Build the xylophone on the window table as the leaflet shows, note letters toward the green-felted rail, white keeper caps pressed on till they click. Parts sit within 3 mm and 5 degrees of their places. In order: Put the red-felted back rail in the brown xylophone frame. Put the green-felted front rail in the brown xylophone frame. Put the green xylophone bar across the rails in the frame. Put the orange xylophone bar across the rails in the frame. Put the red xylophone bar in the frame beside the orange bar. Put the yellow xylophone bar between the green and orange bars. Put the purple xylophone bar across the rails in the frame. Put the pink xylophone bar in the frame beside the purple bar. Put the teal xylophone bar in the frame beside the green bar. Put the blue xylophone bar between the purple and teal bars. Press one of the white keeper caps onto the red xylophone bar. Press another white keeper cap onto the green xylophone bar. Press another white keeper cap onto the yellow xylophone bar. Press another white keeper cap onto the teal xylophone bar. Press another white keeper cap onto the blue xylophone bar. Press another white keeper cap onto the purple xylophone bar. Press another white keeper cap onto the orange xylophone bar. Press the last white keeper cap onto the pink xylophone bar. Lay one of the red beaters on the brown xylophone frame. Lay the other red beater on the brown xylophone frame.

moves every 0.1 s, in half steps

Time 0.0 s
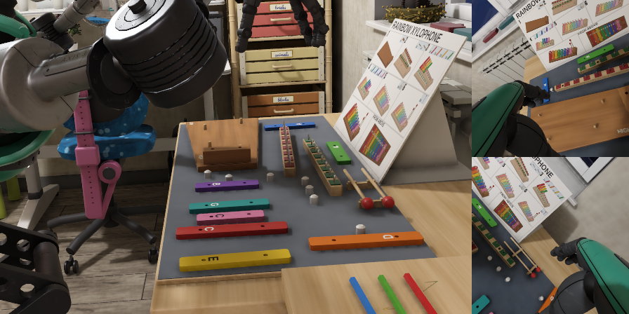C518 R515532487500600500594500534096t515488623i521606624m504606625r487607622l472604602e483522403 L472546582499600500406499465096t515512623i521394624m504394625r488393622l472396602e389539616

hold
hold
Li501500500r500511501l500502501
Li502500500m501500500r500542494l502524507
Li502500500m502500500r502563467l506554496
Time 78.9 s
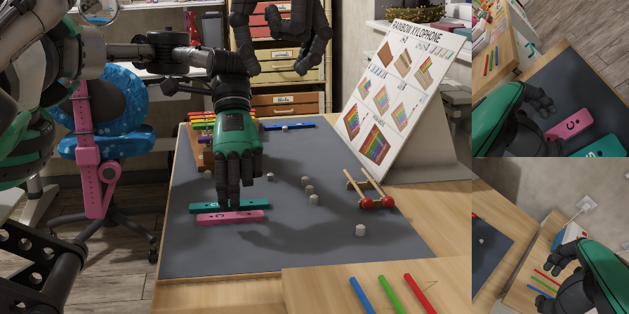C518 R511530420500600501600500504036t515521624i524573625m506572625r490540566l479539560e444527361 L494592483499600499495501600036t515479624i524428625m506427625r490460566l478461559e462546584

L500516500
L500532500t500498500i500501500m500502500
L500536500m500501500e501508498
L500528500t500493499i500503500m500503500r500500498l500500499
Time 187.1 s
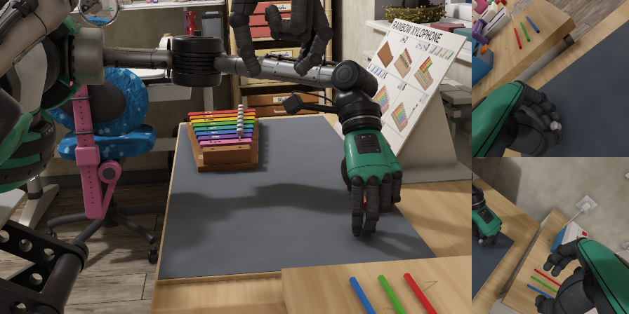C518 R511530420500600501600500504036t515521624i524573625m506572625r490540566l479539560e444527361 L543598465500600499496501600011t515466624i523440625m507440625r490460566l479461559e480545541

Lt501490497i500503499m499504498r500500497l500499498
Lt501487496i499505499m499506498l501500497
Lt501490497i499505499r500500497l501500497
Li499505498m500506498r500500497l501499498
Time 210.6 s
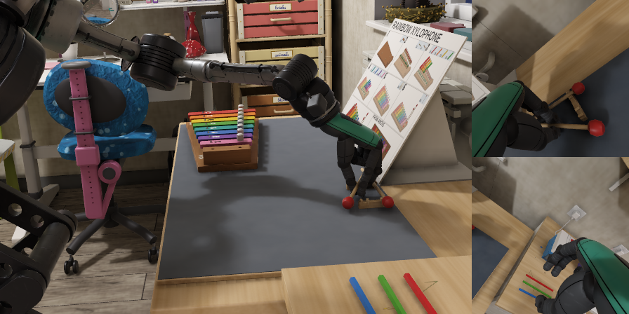C518 R511510420500600500600500504036t515521624i524573625m506572625r490540566l479539560e448518368 L549598502499600500400499495000t514460625i523452625m507451625r490458559l478459553e460548556

Lt500501500m500499500
Lt500505500i501493501m500493500r500500502l500500502
Lt500510499i500490500m500490499r500500503l501502503
Li500488500m500488500r499500504
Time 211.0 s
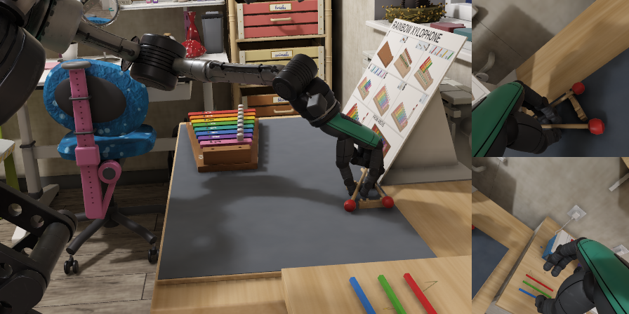C518 R511510420500600500600500504036t515521624i524573625m506572625r490540566l479539560e448518368 L549598502499600500400499495005t514465625i524445626m507445625r490458560l478460555e460548556

Lt501504500r499500503l500501504
Lm500494501
L501500503500498500500m500495502r500500502l500500502
Lm500495502
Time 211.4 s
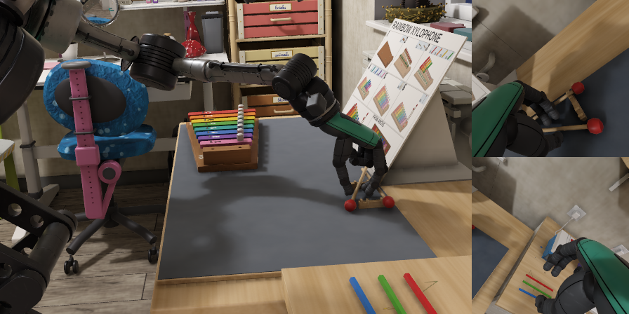C518 R511510419500600500600500504036t515521624i524573625m506572625r490540566l479539560e448518368 L549598502499600500400499495016t515470625i523437625m506439624r490458563l478461559e460548557

Lm500495502
L500500500m500495502r500501501
L500486500
L500468500m500495501r500501501
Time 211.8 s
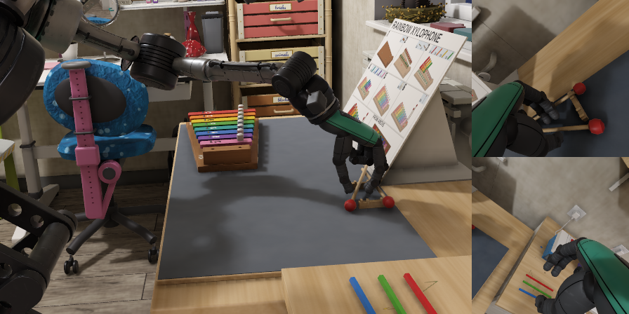C518 R511510420500600500600500504036t515521624i524573625m506572625r490540566l479539560e448518368 L549596502499600500400499494019t515470625i523437625m506434626r490459565l478461559e460547557

L500450500m500499500r500501501
L498444499m500502499e509476508
L500460500m500503499
hold
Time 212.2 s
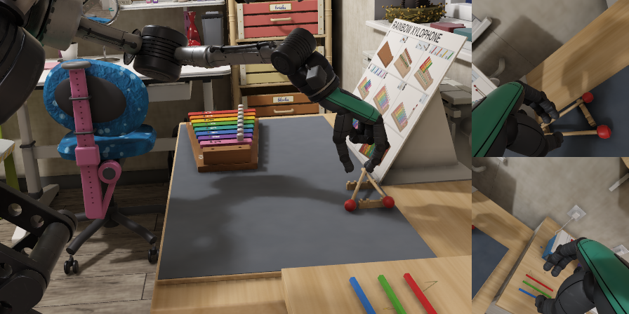C518 R511510420500600500600500504036t515521624i524573625m506572625r490540566l479539560e448518368 L549587502499600500400499494018t515470625i523437625m506436626r490460566l478461559e462544558

L500498500
hold
L500496500
L498480499
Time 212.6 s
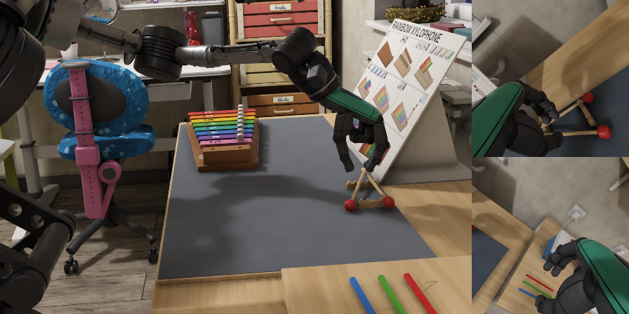C518 R511510420500600500600500504036t515521624i524573625m506572625r490540566l479539560e448518368 L549587502499600500400499495018t515470625i523437625m506436625r490460566l478461559e462543558

L498468499
L500492500
L501528503
L499546502
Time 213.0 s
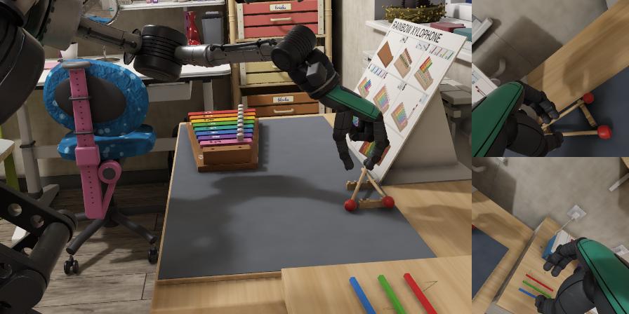C518 R511510420500600500600500504036t515521624i524573625m506572625r490540566l479539560e448518368 L549588502499600500400499495018t515470625i523437625m506436625r490460566l478461559e462543558

L500538500
L499520497
hold
hold
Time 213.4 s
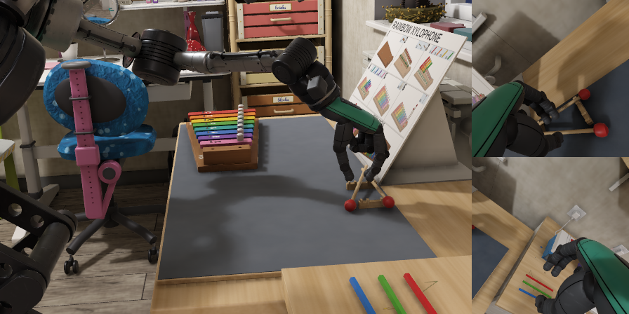C518 R511510419500600500600500504036t515521624i524573625m506572625r490540566l479539560e448518368 L549591502499600500400499494018t515470625i523437625m506436625r490460566l478461559e461545557

L499474502
L500448500500504500500
L498440496498526499500
L494460491494550501500e497480531
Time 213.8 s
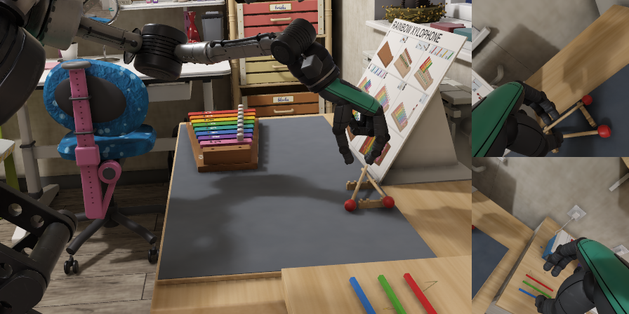C518 R511510419500600500600500504036t515521624i524573625m506572625r490540566l479539560e448518368 L548583501499600500400499506018t515470625i523437625m506436625r490460566l478461559e462543559

L491506492494558501500
L495548492494552501500
L496566495497534501500
L499552497497514501500
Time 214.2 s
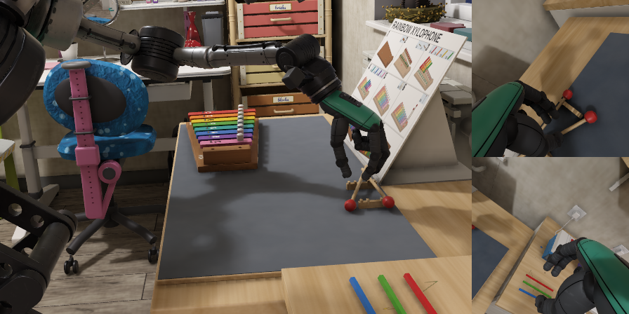C518 R511510420500600500600500504036t515521624i524573625m506572625r490540566l479539560e448518368 L548591500498600497407499536018t515470625i523437625m506436625r490460566l478461559e460544562

L498528499
hold
hold
hold
L501514498500504500500
